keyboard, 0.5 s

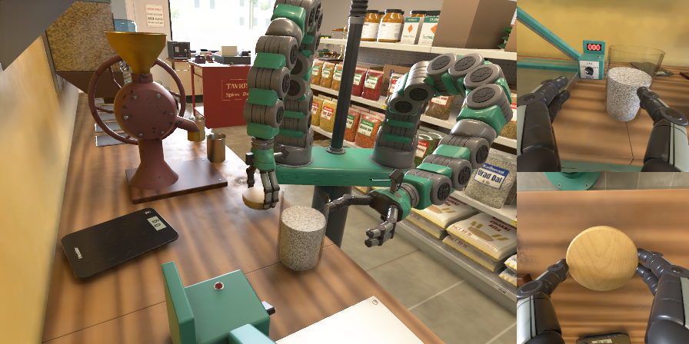R 21 426 742, 0 100 0, 49 0 -87, 91, tips 0 -56 146, 12 52 147, -12 52 147. L 206 349 512, -87 11 -48, -49 0 87, 100, tips 0 59 147, 12 -57 148, -12 -57 148. Camera 465, 2 43 90, 100 -4 0

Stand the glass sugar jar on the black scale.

R> d11 r60 s26 x15 L> a27 w42 z22 thumb 0 2 -1 index 0 -2 0 middle 0 -2 0
